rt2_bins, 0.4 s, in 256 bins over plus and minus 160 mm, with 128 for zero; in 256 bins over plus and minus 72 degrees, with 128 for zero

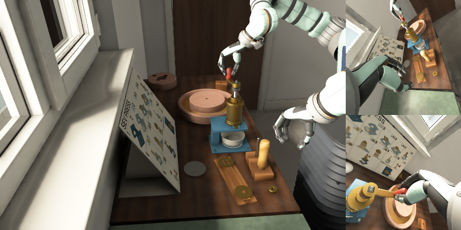R 537 -67 266, 1 1 -100, 93 -38 0, 12, tips 13 26 104, 18 50 106, 4 52 105. L 467 331 251, 0 0 -100, -58 82 0, 25, tips 13 -20 104, 18 -58 105, 3 -58 105. Base. Camera 746 856 661, 0 -86 -52, -100 3 -5

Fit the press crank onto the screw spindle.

0 119 128 128 128 128 111 253 128 128 128 128 128 128 128 128 128 128 128 128 128 128 128 176 128 128 128 128 128 128 128 128 128 128 128 128
